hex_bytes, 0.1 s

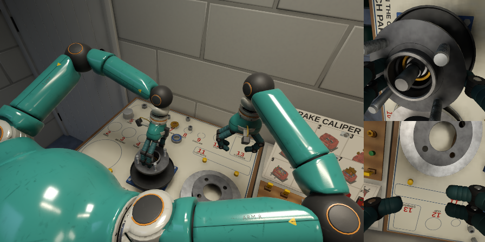R 198 495 415, -1 100 -1, -98 0 18, 47, tips 0 -33 129, 12 31 130, -12 31 130. L -74 595 461, -12 97 -22, 41 25 88, 86, tips 0 53 145, 12 -51 147, -12 -50 147. Base. Camera 710, 3 67 74, 100 -5 0

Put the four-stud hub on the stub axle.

800800800800800800A068008008008008008008008008007FF81083B8008008006FD800800800800800800800800800800800800
